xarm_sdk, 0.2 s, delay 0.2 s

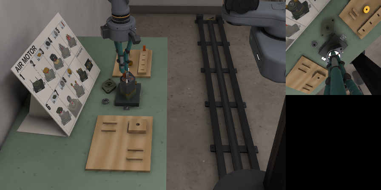R 608 -35 113, 1 -1 -100, -12 -99 0, 5. Base. Camera 457 1156 874, 5 -80 -60, -100 -5 -2
arm.set_servo_cartesian([607.9, -35.0, 112.8, 179.7, -0.5, -7.2])
arm.set_gripper_position(34)
base.move(0.0, 0.0, 0.0)

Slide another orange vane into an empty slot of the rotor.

arm.set_servo_cartesian([608.0, -35.1, 103.1, 179.8, -0.5, -7.2])
arm.set_gripper_position(0)
